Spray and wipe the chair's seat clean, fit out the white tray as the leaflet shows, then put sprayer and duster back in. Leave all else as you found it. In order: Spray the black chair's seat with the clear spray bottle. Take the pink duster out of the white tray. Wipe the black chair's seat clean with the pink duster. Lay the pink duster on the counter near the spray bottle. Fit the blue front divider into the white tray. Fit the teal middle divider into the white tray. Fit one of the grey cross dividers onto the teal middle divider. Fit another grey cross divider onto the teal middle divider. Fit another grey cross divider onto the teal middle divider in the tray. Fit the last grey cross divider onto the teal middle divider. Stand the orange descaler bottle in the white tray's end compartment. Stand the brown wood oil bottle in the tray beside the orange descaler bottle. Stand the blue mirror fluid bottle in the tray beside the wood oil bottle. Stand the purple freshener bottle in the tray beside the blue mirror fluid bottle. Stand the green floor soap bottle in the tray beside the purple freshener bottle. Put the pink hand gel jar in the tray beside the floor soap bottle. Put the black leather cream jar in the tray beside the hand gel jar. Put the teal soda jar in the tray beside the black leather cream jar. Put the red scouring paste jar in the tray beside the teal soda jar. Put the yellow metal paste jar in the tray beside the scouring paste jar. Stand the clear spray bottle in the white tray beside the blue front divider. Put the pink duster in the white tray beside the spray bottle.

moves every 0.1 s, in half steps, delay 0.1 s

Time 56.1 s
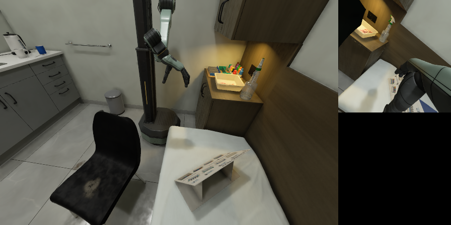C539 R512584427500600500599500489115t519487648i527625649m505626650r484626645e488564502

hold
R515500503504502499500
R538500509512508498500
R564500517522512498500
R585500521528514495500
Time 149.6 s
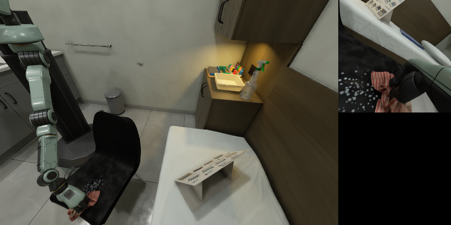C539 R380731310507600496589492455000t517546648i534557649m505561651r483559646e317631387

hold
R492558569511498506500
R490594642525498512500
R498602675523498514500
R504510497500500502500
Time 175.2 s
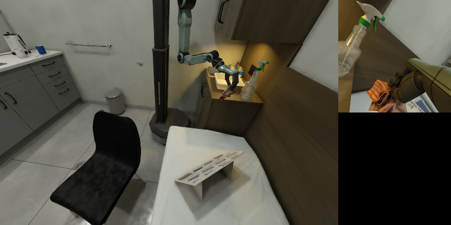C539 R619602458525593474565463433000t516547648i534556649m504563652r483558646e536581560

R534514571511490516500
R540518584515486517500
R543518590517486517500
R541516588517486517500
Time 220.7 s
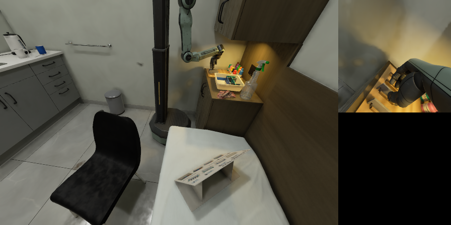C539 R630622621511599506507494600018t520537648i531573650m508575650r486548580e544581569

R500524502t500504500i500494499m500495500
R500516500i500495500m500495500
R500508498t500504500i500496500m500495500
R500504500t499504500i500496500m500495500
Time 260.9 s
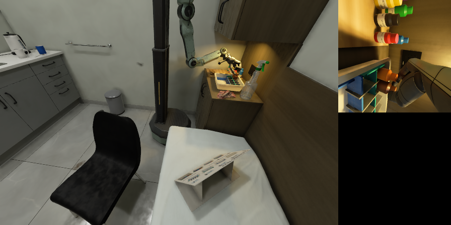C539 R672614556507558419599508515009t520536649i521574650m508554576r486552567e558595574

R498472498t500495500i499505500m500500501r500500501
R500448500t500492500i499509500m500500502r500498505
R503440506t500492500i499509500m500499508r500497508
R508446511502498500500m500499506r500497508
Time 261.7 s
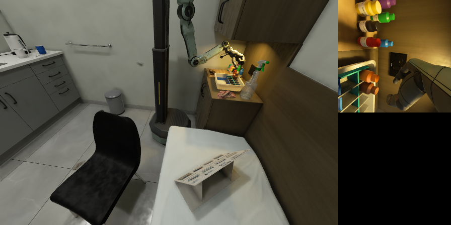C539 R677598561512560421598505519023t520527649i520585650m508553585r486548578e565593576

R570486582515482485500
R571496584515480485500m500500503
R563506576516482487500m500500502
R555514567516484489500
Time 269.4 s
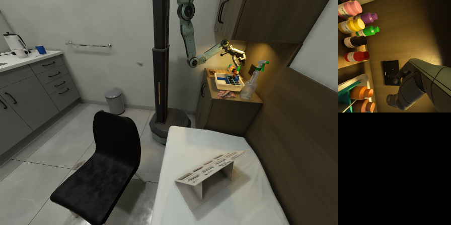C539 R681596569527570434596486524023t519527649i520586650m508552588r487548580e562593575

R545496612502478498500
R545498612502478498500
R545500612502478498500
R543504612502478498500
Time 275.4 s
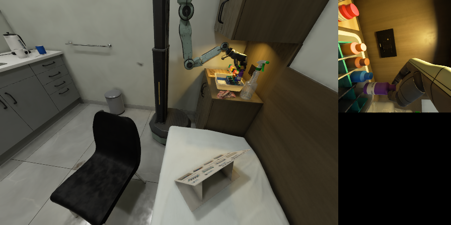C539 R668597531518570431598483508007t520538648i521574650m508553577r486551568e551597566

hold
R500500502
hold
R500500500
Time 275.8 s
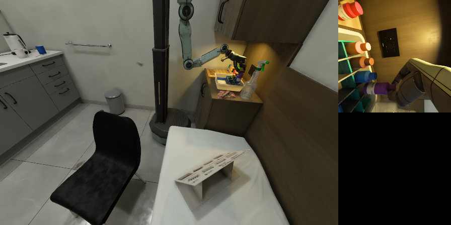C539 R668600531518570431598483508007t520538648i521574650m508553577r486551568e550597566

hold
R500502500502500502500
R500504500503500506500
R500514500503500506500
R500530500
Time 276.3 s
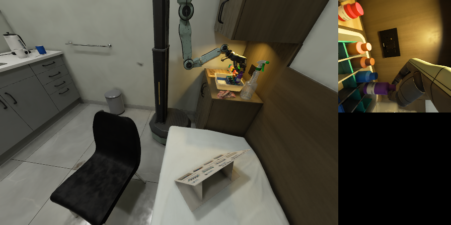C539 R668600531517571431598485508007t520538648i521574650m508553577r486551568e550597566

R498542500
R498544500
R500542500
R500538500
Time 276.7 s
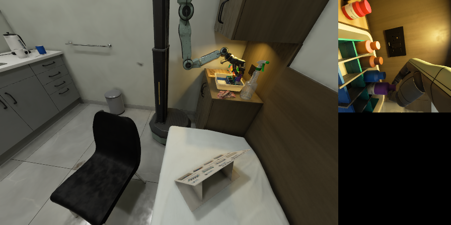C539 R668608531516571432599486508007t520538648i521574650m508553577r486551568e548597566

R500524500
R500510500t501515496i503484495m500501499r500501500
hold
hold
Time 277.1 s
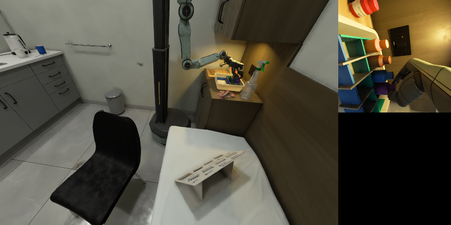C539 R668614531516571432599485508007t520538648i521574650m508554576r486551568e546597566

R498500500t500508498i501492498
Rt500500499i499500500m500499501r500499500
Rt500499500i499501500
hold
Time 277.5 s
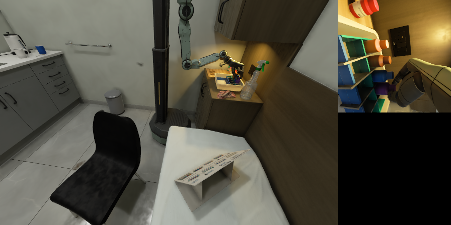C539 R668614531516571432599485508009t520536648i521575651m508554576r486551568e546598566

Rt500499500i500501500
R500496498
R500472498t500495500i499505500r500500501
R500448500t500492500i499509499m500501504r500499506
R503444507500498500500i499509499m500499505
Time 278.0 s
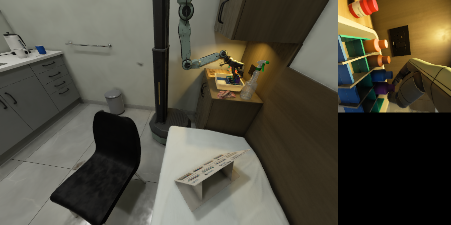C539 R668612531516571432599485508012t520534648i521577651m508553577r486551568e547597566

R507452515500496500500m500499509r500499507
R515460536500494500500i500502500m500499507r500499506
R524466561500490500500m500500506r500499505
R534472585500484500500
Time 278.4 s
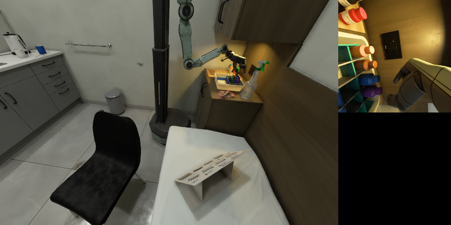C539 R670601535518572433598485511023t520527648i520586650m508552585r487549576e551597567

R541478602500480498500m500500503r500500502
R545486608500480498500
R545490610500478498500
R545494610500478500500
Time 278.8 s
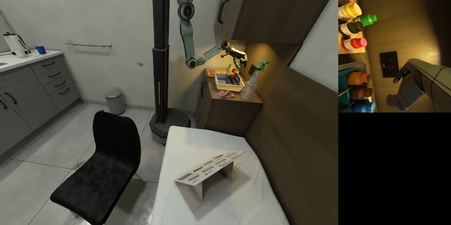C539 R679596556528571435596484524023t520527648i520586650m508552589r487548580e558595571

R545496610502478500500
R545496612502478498500
R545500612502478498500
R545504610502476498500
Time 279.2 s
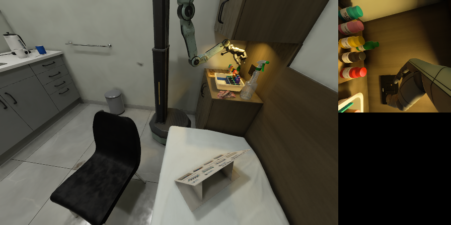C539 R689594581538570440591484539023t520527648i520586650m508552589r487549580e566592577

R545506608502476498500
R544512604502478498500
R540520596502480498500
R530526574502484500500
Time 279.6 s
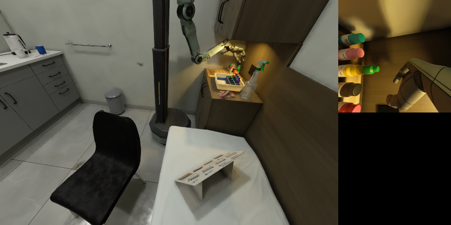C539 R700596606548570447583483554023t520527648i520586650m508552589r487549580e574588585

R521532547502490500500
R510540522502494500500
R503544507
R500530500
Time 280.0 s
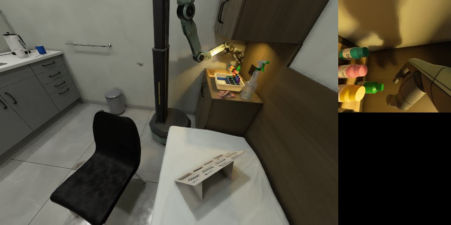C539 R705603618552570451578483560023t520527648i520586650m508552589r487549580e577585588

hold
hold
hold
R504512499500500498500t500503500i500497500
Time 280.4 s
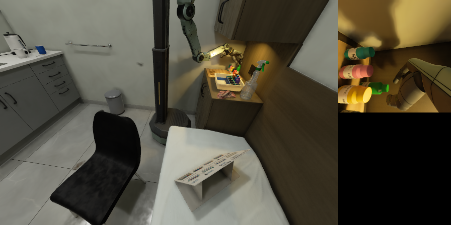C539 R705607618553570452578483560023t520527648i520586650m508552589r487549580e577586588

R506524499t500504500i500496500
R504530499t500504500i500495500
R502524500t499504500i500495500
R500518500i500495500
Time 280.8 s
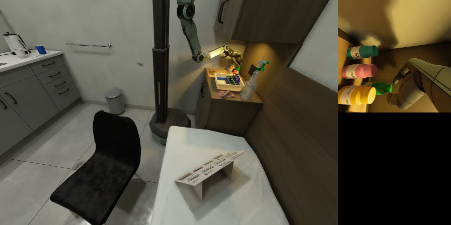C539 R706611618553569452578482560018t520530648i520582650m508552589r487549580e577586588

R500508500t500503500i501495500
R498504500t500503500i500495500
Rt500504500i500495500
R500500500t500504500i500495500
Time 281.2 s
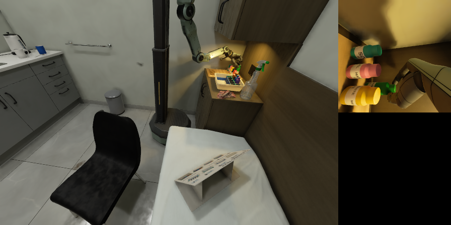C539 R706613618553569452578482560011t519534648i521576650m508552589r487549580e576586588

Rt500504500i500499500
Rt501504499i501495498m500500499r500500499
Rt501509497i502489496m500500497r500500496
Rt502514496i503484495m500499496
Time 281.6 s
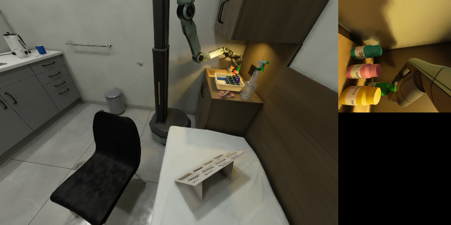C539 R706613618553569452578482560008t519536649i521575650m508552589r487549580e576586588

Rt501514496m500500496r500500496
R500496500t501514496i502486496m500500496r500500497
R500478500m500500496r500500497
R499460496m500500496r500501497
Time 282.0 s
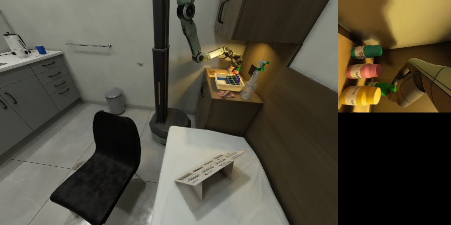C539 R706613618553570452578482560007t520536648i522572650m508552584r487549575e576586588

R495460487m500500496r500501497
R492472469500500498500
R487476441499502494500m500500496r500501497
R482476416499504492500
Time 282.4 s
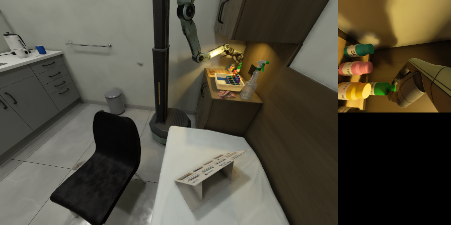C539 R705606615554569452578482560007t520536648i521573650m508552580r487550571e576587586

R477476399499506492500
R473476389499510492500m500502498r500501498
R471478387497512493500
R471480387497514493500
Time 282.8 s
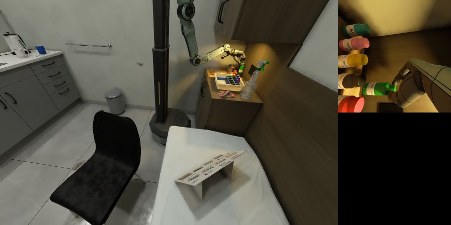C539 R700600593556566449579477557007t520536648i521573650m508553576r486551569e567592578

R469480388497516493500
R468482386497516493500
R467484386495518495500
R465486389495520497500
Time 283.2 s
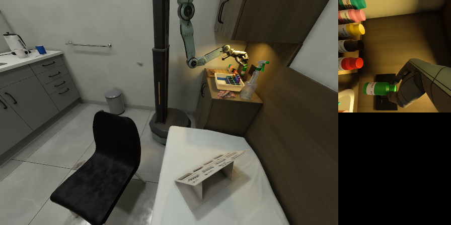C539 R693596568553562442583474549008t520536648i521573650m509554575r486551567e558595571

R461488391497522496500
R459488392498524498500
R455492392498526502500
R452494395499528504500
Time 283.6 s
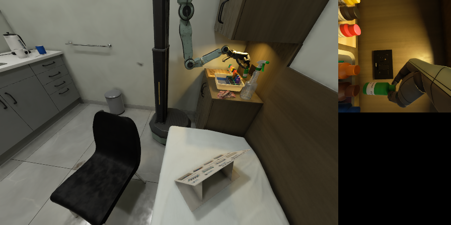C539 R684593543545560434589473536008t520536648i521573650m509554575r486551567e552597567

R448500408503528507500
R448504428508526511500
R455508455510522512500
R465514478510516512500
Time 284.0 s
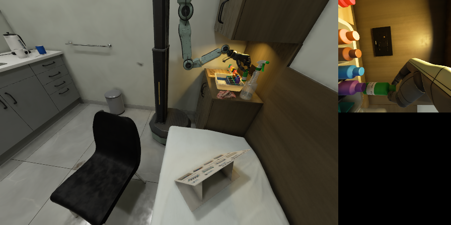C539 R672593523528564429596477517008t520536648i521573650m509554575r486551567e549597564

R480526493506510509500
R494532499503504506500
R498522500
R500508500t502514496i502487496
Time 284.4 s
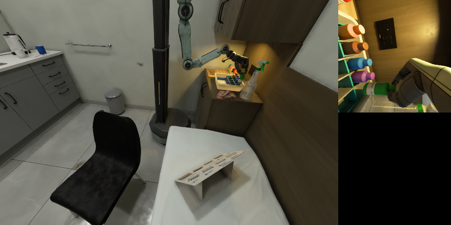C539 R666599520519569430598482509008t520536648i521573650m509554575r486551567e549597564

hold
hold
R499502504502500502500
R499508504505500505500
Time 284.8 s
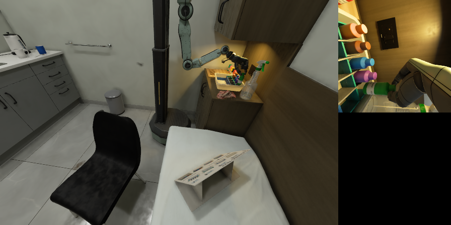C539 R666600520518569430598482508008t520537648i521573650m508554575r486551567e548597564

R500522502
R500536500
R498544500
R498544500
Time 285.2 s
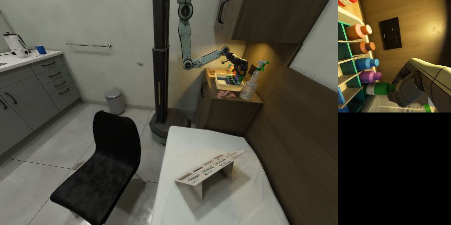C539 R666605520517571432598485508008t520537648i521573650m509554575r486551567e548597564

R500540500
R500532500
R500518500
hold
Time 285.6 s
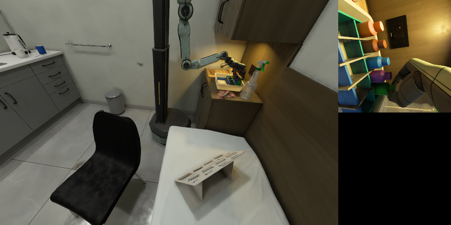C539 R666613520517571432598485508008t520537648i521573650m509554575r486551567e545598565

hold
R498500500t501511497i501490497
Rt500504499i500497499
Rt500499500i500501500
hold
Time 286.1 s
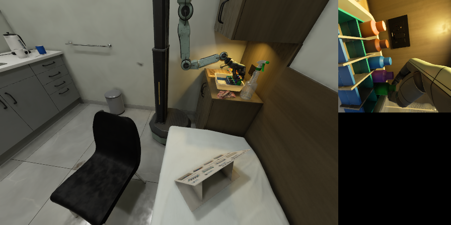C539 R666614520517571432598484508008t520536648i521573650m509554575r486551567e544598565

Rt500499500
R500496500t500499500i500501500
R500474500t500497500i500503500
R500454500t500493500i499509500m500498503r500499503
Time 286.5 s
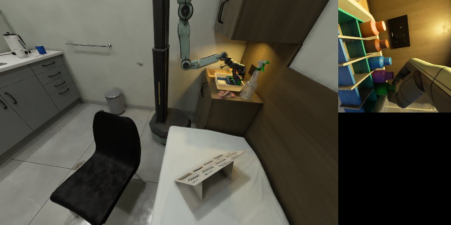C539 R666614520517571432598485508011t520534648i521575650m509554575r486551567e544598565

R501456504t500490500i499511500m500499505r500498507
R502468512502500500500t500490500i499511500m499501508r500498509
R508480533506502499500t500494500m499500507r500498508
R513490557512502500500t500498500m500500507r500499505
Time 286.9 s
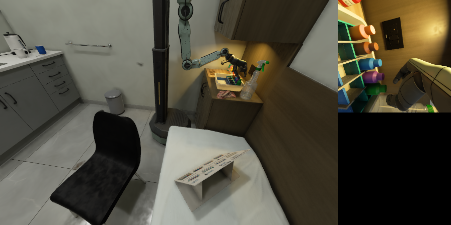C539 R666605521517572432598484508025t520525648i520586650m508553581r487549574e547597564

R517496580516502499500m500500503r500500503
R522498598522504498500m500500503
R524500607526506497500m500500502r500500501
R523502610528506497500
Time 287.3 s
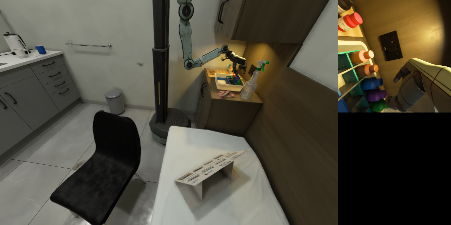C539 R670604538517579441598482504029t520523648i520589650m508553587r487549579e552597567

R523502610528506497500m500500502
R523502610530506496500
R523502610532508496500
R524504607532508496500
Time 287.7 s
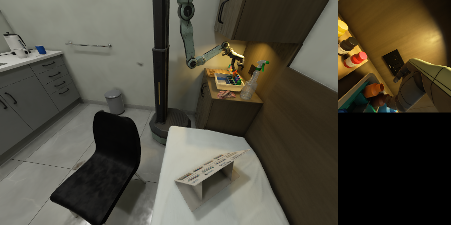C539 R675605564516589458598480495029t520523648i520589650m508553589r487548580e559595571

R524506607531508494500
R522504608533508494500
R522504608533508494500
R524504607535508493500
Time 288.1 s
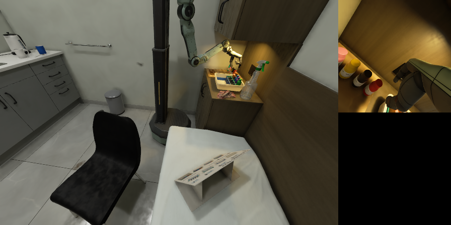C539 R680606589518596479596478483029t520523648i520589650m508553589r487548580e565592577

R526504607535508493500
R525504603535508493500
R525504601535508491500
R524506593531508492500
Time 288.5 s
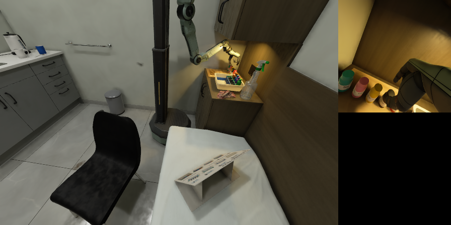C539 R686608614522597503594480471029t520523648i520589650m508553589r487548580e571589584

R519506572526506495500
R515508548518502497500
R508520523509500496500
R501528506
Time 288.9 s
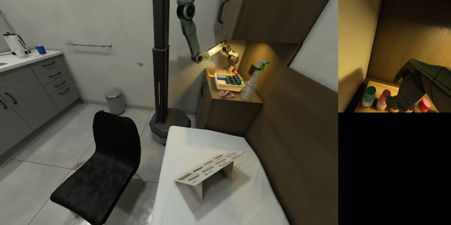C539 R691609631526594520591483463029t520523648i520589650m508553589r487548580e574587588

R498520500502500500500
R500506500
hold
hold
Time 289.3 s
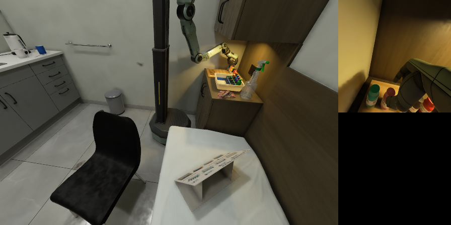C539 R691613632527594522591483463029t520523648i520589650m508553589r487548580e573587588

R500512498t500501500i500498500
R499524496t500505500i500495500
R500526498
R500522500i500495500
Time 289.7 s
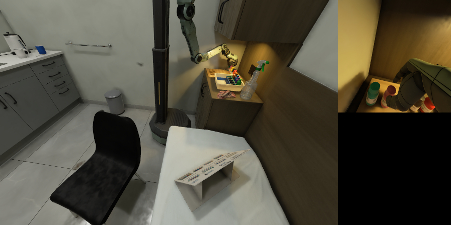C539 R691616632527594522591483463025t520526648i520586650m508553589r487548580e572588587

R500516500t500503500i500494500
R500510500t499503500i500494500
Rt499503500i500494500
Rt500504500i501494500
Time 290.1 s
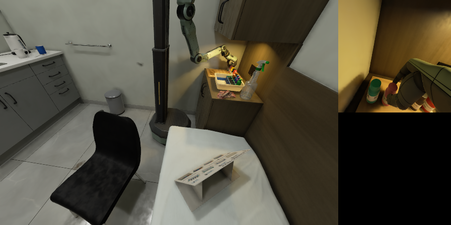C539 R691620632527594522591483463018t519529648i520580650m508553589r487548580e572588587

Rt500504500i500494500
Rt501500500i500498499
Rt501506499i501493498m500499499r500500499
Rt501512497i502488496m500500496r500500496
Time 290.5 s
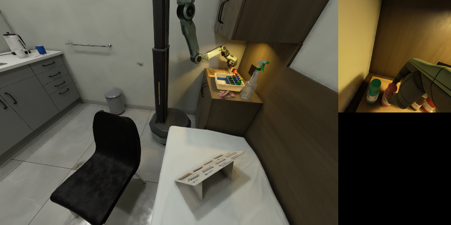C539 R691619632527594522591483463016t520530649i520577650m508553589r487548580e572588587

Rt501516496i502485496
Rm500500496r500500496
R500496500t501516496i502485496m500500496r500500497
R500476500m500500496r500500497
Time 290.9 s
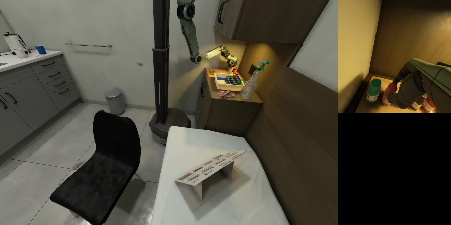C539 R691620632527594522591483463014t519532648i521576650m508553585r487548575e572588587

R498458500500502500500m500500496r500501497
R488458500500508500500
R473468497500514500500m500500496r500501497
R459474485502522502500
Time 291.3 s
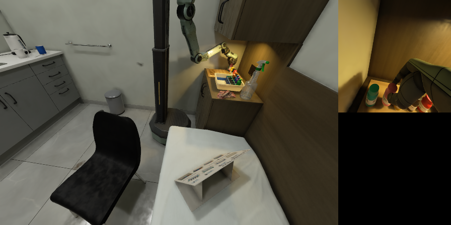C539 R689612631528594521589483459014t519532648i521576650m508553581r487549572e572588588

R449476467502528502500t502515496m500500497r500501497
R444474437500534500500m500501497
R443474415500536500500
R448476398500532500500r500502499
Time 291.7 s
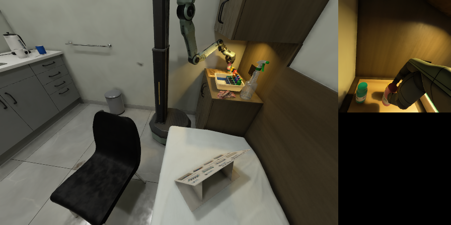C539 R678606621533593516578483440014t519532648i521576650m508554576r487550568e566591587

R455480390498530500500
R461484387496528501500
R464486385496524501500
R468488382498522500500
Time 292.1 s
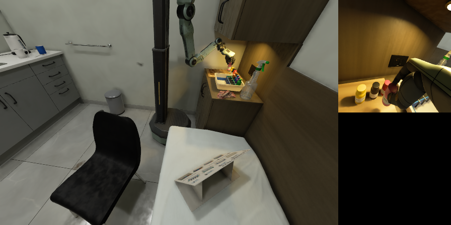C539 R669602597536593508563482424014t519532648i521576650m508554576r487552568e558594580

R472488381498522500500
R473492379498520500500
R476494380498518500500
R476496380496518501500
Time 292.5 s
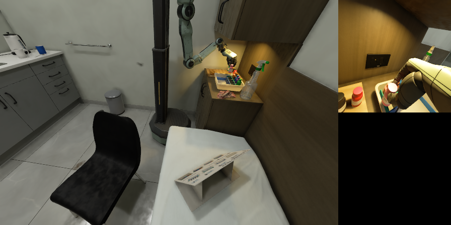C539 R662600571536593503551482416014t519532648i521576650m508554576r487552568e552596573

R478496380496518501500
R480498380498516500500
R480502380498514502500
R482506381498514502500t503515497
